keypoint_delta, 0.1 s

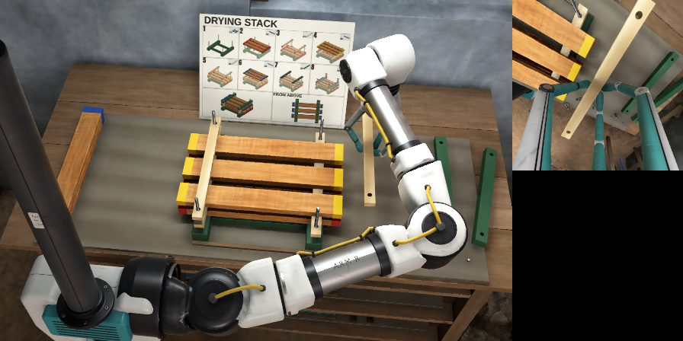R 259 1100 868, 1 100 0, 100 -1 -10, 18, tips 0 -22 200, 8 9 197, -7 10 198. Base. Camera 1302, -1 81 59, 100 1 0

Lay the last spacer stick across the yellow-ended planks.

R443501493514500497484501500t500514496i496491498m505490497
